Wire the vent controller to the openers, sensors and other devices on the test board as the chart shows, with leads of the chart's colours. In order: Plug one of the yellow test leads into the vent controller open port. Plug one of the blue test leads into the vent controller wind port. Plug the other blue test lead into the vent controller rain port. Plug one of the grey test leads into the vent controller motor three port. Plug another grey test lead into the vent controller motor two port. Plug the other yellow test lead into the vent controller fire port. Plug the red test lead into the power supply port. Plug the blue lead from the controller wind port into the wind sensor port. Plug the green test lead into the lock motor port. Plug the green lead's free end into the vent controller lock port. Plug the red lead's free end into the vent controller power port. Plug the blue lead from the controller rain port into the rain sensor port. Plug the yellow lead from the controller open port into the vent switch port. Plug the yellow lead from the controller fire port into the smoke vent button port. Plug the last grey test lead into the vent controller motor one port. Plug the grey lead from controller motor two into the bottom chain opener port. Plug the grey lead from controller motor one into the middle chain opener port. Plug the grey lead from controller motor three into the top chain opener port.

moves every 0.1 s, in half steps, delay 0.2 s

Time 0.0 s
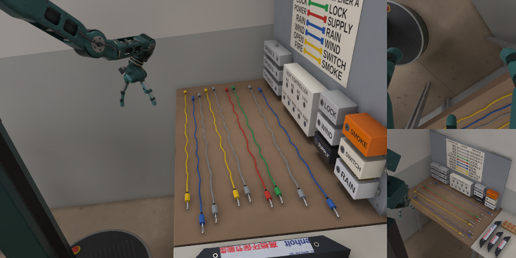C531 R429626532500600500593500538148t500416653i573542653m427542653e409550486

hold
R503500506503502491500t500506500i495497500m505497500
R506498514508502480500t500512500i490494500m510494500
R508496515509506470500t500511500i490494500m510494500
R512494511507512466500t500509500i491495500m509495500
R514494505504516466500t500506500i491495500m509495500
R517490502504516466500t500505500i491495500m509495500
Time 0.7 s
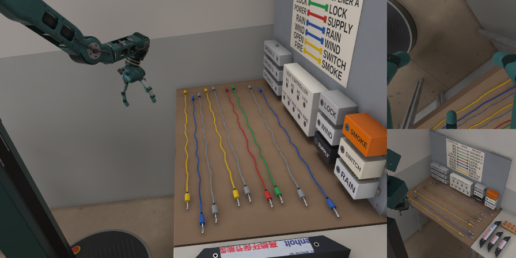C531 R430625534516599504593484534128t500428653i562536653m438536653e405554483

R516484501507518466500t500505500i491495500m509495500
R515480498509520467500t500507500i491495500m509495500
R514476494510520469500t500508500i490494500m510494500
R514472494512522470500t500508500i490494500m510494500
R511468491513522471500t500508500i490494500m510494500
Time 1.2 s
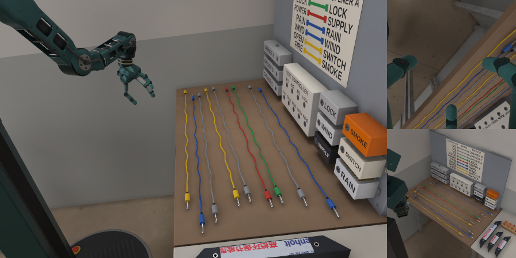C531 R435621534545589505588455518100t500438653i549528653m451528653e396561476

R511466488516522471500t500508500i490494500m510494500
R509464487517522473500t500508500i489494500m511494500
R508460486518524475500t500509500i489494500m511494500
R506456481519524477500t500512500i489494500m511493500
R505454477520524475500t500512500i489493500m511493500
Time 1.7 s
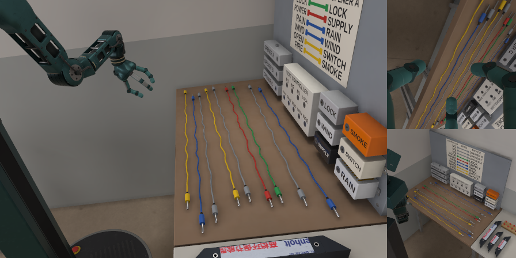C531 R439612532567574505575434493068t500451653i534519653m466519653e389567468

R503454476522524477500t500513500i493496500m507496500
R502452474523524478500t500513499i494497499m506497499
R503450470525522479500t500513499i496498499m504498499
R502448469525522482500t500504498i493496497m507496497
R500448465526522484500t500512495i480489490m520489490
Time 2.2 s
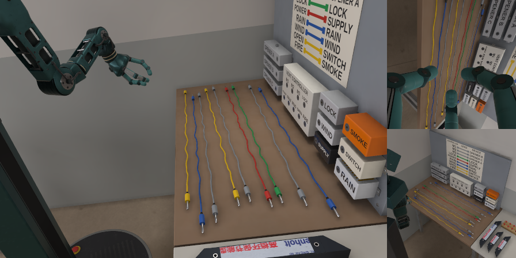C531 R441599525581559501556425464036t500470653i521512653m479512653e384570460

R500446462528522482500t500503501i500500501m500500501
R499446460529522483500t500507498i494497497m506497497
R499446458529522486500t500515494i487492492m513492492
R498446455529522486500t500498502i507504503m493504503
R500446453529522486500
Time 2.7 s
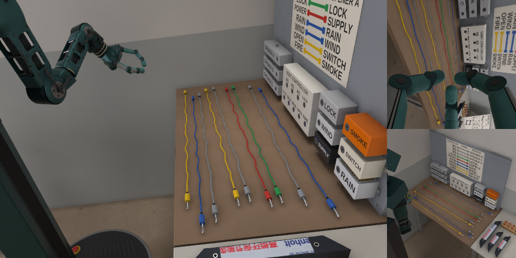C531 R441584516588547498535431437012t500481650i511506649m490506649e379573449

R500444450531522488500t500490505
R500444448532520489500
R497456451525518491500
R497472459517514494500
R485488481510502495500
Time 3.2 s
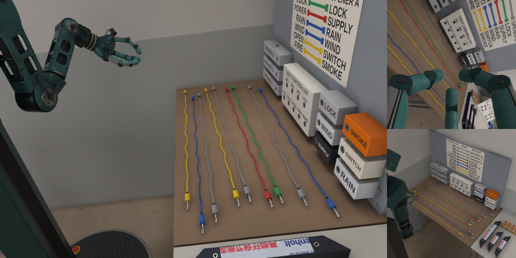C531 R440570503592539493515450415027t500478653i519511652m482511652e376574439

R468500508503490497500
R467504518499488499500
R482502513
hold
hold
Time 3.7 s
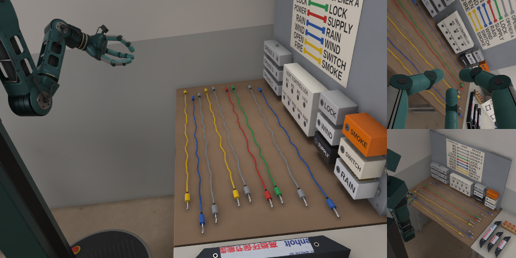C531 R435568501593537497516454413027t500478653i519511652m481511652e375574433

hold
B503500500
R500500500500498500500 B510500499
B521500498
B531500496
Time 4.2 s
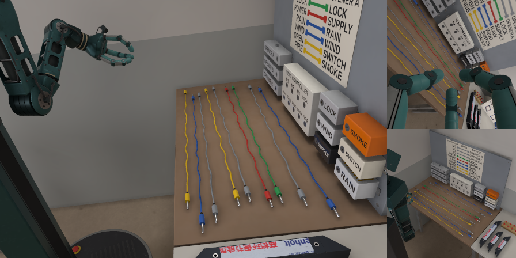C531 R435568502593537497516454413027t500478653i519511652m481511652e375574433

B541500495
B549500494
B557500494
B563500493
B568499492
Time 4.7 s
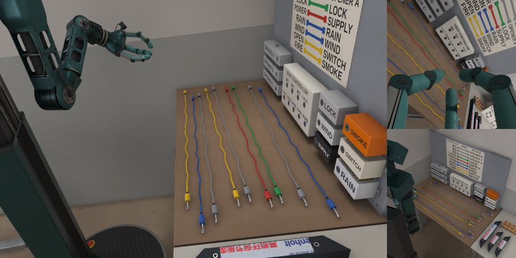C531 R455568508593537497516454413027t500478653i519511652m481511652e391574439

B570499492
B571499493
R503500500 B570500494
B568500493
B564500493
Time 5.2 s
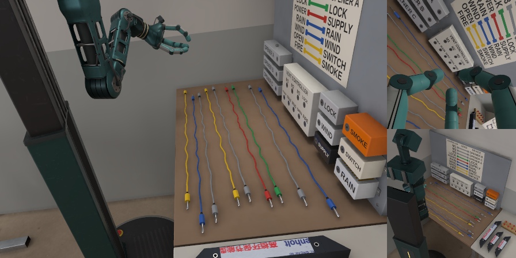C531 R490568518593537494513454412027t500478653i519511652m481511652e424574451

B559499493
B552500494
B544500496
B534500497
B524500497
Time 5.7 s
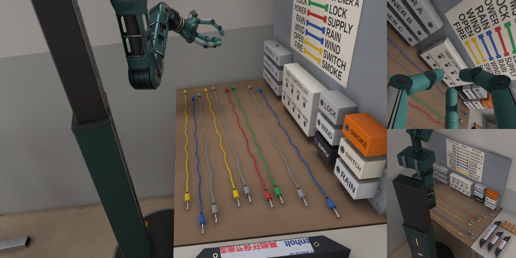C531 R521568527592538492511454412027t500478653i519511652m481511652e454574461

B514500499
hold
hold
hold
hold
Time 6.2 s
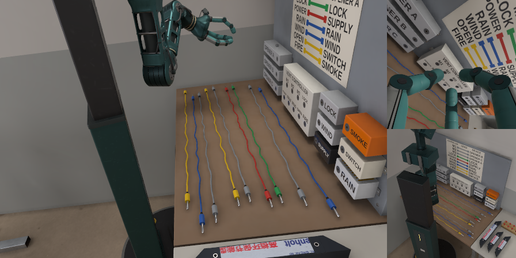C531 R530568529592538491511454412027t500478653i519511652m481511652e465574465

hold
hold
R501502501
R499510499e500510500
R499522499e500524500
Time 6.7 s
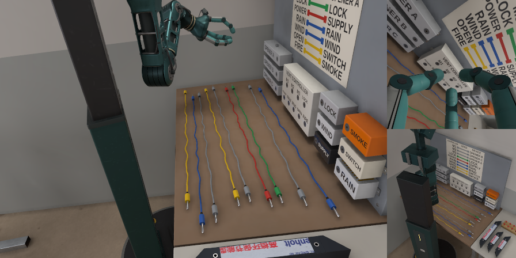C531 R530568529592537492511454412027t500478653i519511652m481511652e465574465

R499536499e500538500
R501546501e499544499
R501556501e498544493
R500552500e498542496
R499544499e499542499
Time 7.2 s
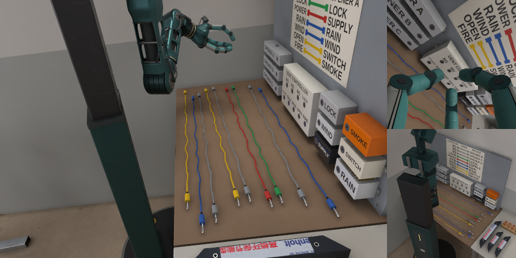C531 R530576529592537492511454412027t500478653i519511652m481511652e465580464

R499540499e500542500
R500542500e500542500
R501544501e500542500
R501544501e500542500
R500540500e500542503
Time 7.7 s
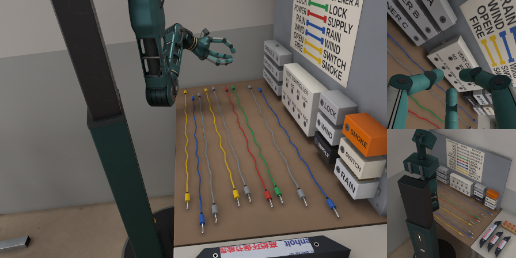C531 R530588529592537492511454412027t500478653i519511652m481511652e465592463

R499540499e500542500
R500542500e500542500
R500542500e500542500
R500542500e500542500
R500538500e500542503
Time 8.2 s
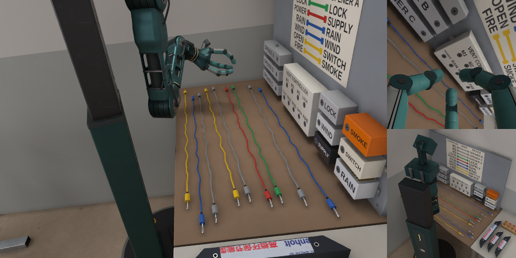C531 R530600529592537492511454412027t500478653i519511652m481511652e465603463

R500532500e502542507
R500520500e502534510
hold
hold
hold
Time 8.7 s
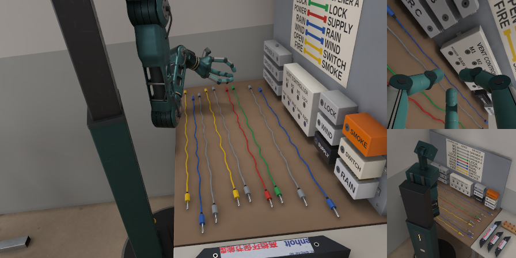C531 R530607529592537492511454412027t500478653i519511652m481511652e465613464

hold
hold
R479486508
R457474520
R446482540500496500500
R448502553499492501500
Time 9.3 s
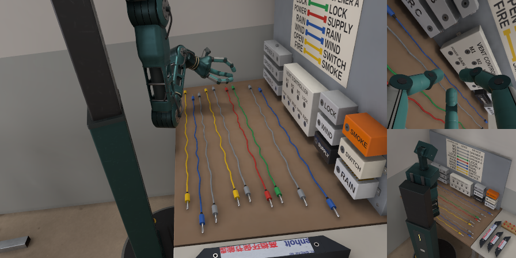C531 R528606529592537491511454412027t500478653i519511652m481511653e465613465

R459512550499480501500
R472514539499470501500
R481518529497462503500
R484518526497462503500
R484518526497462503500
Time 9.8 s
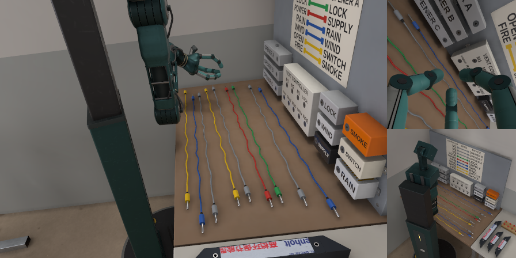C531 R517606541592538503522453415027t500478653i519511652m481511653e466614470

R485520527497462503500
R487520529499462504500
R488520527499462504500
R488520524499462501500
R489522523499462501500
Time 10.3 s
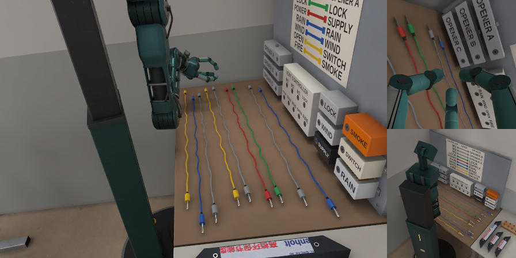C531 R512611549585541533551452429027t500478653i519511652m481511653e465613461

R491522524497462503500
R491520524497462503500
R491522524497462503500
R492522523497462503500
R492522523497462503500
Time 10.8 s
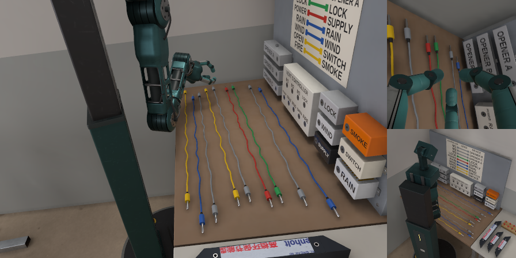C531 R509616556568543559573452451027t500478653i519511652m481511653e462613458

R492522523497462503500
R494524524497462503500
R495524523497462503500
R495524523497462503500
R495524520497462503500
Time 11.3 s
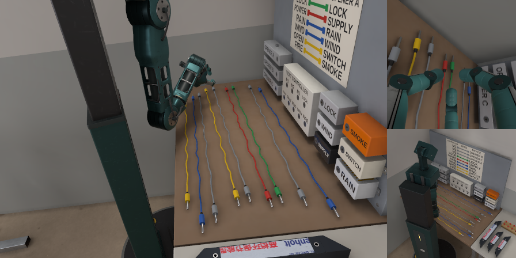C531 R506622563544546577586453479027t500478653i519511652m481511653e463613464

R496526519497462503500
R498526520497464503500
R498528520496464502500
R498528517496464502500
R499532513499472501500
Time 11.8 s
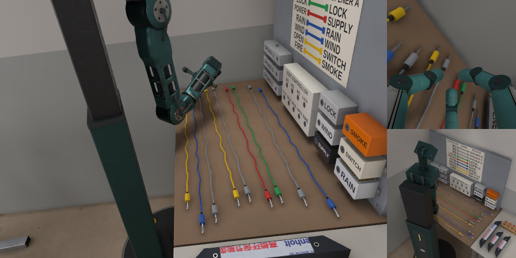C531 R504629569515548586589455510027t500478653i519511652m481511653e470613473

R499532510499480501500
R497520506
R499506501
hold
hold
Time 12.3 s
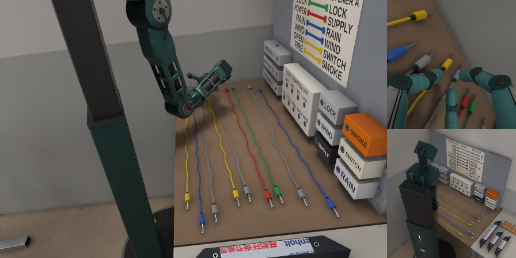C531 R503636572495550587585456530027t500478653i519511652m481511653e477612480

R501514490499498501500t500503499i497498499m503498499
R502526486t500505498i494496497m506496497
R502532504500498500500t500502499i498499499m502499499
R500530527t500499501i501501501m498501501
R500530530
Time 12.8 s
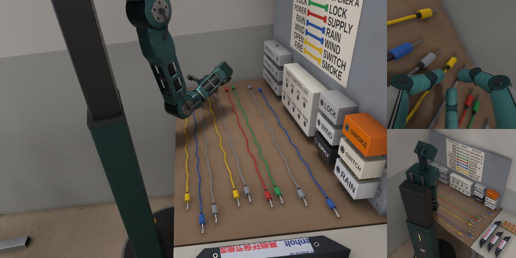C531 R503639570494550586585457531022t500481652i516509652m484509652e476612479

R499528521m498501501
R499518521
R498506526
R497504533
R497506535t500498500
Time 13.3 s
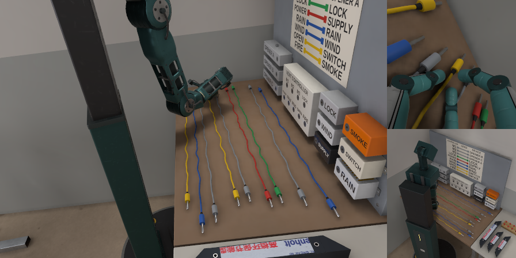C531 R503646576493550586584457532023t500481652i517510652m483510652e478611482

R497506535m499501501
R497504530
R498504520t500497501
Rm497502501
Rt500497502
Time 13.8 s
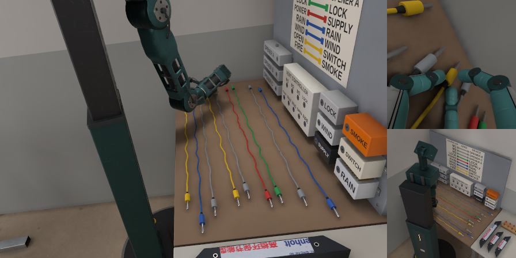C531 R503646584494550586584456532022t500481651i517510652m484509652e481610488

Rt500500501i498499500m501499501
Rt500503501i496498500m503498501
Rt500504500m504498500
Rt500504500i496497500m504497500
Rt500501500i498499499m503498499
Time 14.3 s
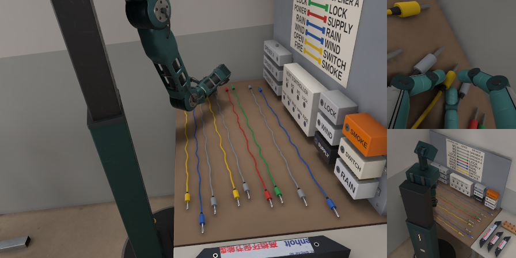C531 R502646585494550586584456532020t500482652i516509652m484509653e481610489

Rt500505498i494497497m507496496
Ri494497497m508495496
Rt500505498
Rm507496497
hold
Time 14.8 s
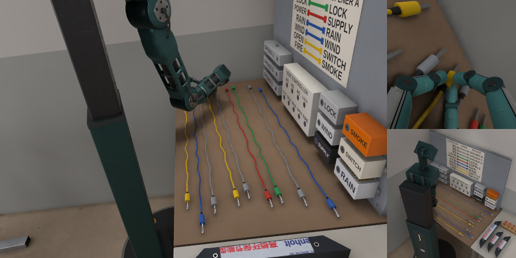C531 R502646585493550586584457532011t500484652i509505650m487508652e481610489

hold
hold
Ri501501500m506496497
hold
Rt500504499i501501501
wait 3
R503492503501500499500
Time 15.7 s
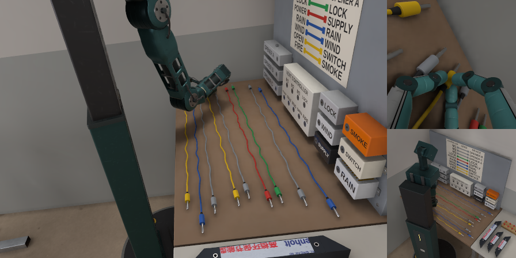C531 R502646585493550586584457532011t500484653i509505650m487508653e481610489

R504480507506500497500
R508464512510500493500
R510452512512500490500
R527442506514506485500
R547436497514514483500
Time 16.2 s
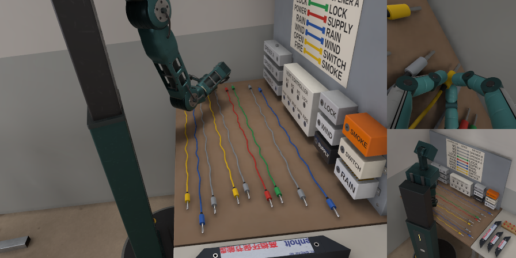C531 R504641587495546588583452530011t500484653i508505650m487508653e481610489

R563434485511520480500
R571434473509526478500
R575440463509530478500
R575446455508532480500
R573454445505534483500
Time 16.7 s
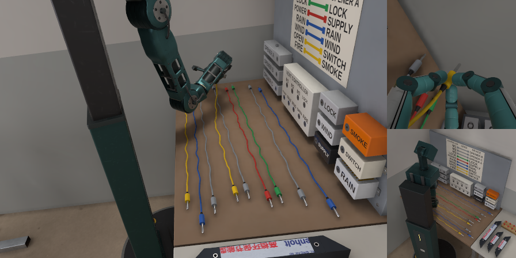C531 R518624584516537592576437512011t500484653i508505650m487508653e481610486

R569460438504536484500
R566468430501538487500
R562474424500538489500
R557480419498538490500
R554486413500538492500
